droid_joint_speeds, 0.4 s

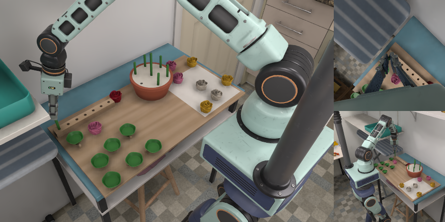R joints -19 55 19 81 -16 34 -17, 569 355 899, 13 20 -97, 84 -54 0, 8. Torso joints 428. Base. Camera -146 531 1586, 50 -49 -72, -67 -74 3

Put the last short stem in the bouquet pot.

[0.08, -0.34, -0.05, 0.27, 0.09, 0.04, 0.18, 1.00, 0.000, 0.000, 0.000, 0.000]
